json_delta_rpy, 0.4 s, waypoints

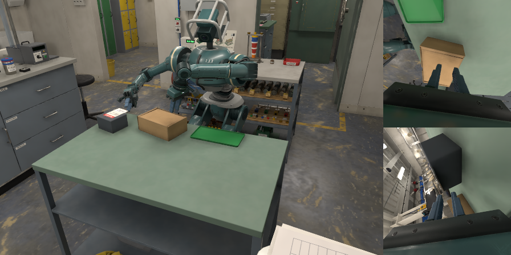R 518 -226 74, 77 60 -22, -27 0 -96, 21. L 523 140 161, -1 -33 -94, 100 -1 -1, 28. Base. Camera 1467 1010 706, -69 -56 -45, -62 78 -3

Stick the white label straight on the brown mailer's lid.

{"right": {"position": {"x": 31.2, "y": -3.8, "z": 0.8}, "rotation": {"roll": 1.8, "pitch": 0.7, "yaw": 5.5}}, "left": {"position": {"x": -0.2, "y": -0.1, "z": -0.3}, "rotation": {"roll": 0.0, "pitch": -0.1, "yaw": 0.0}}}
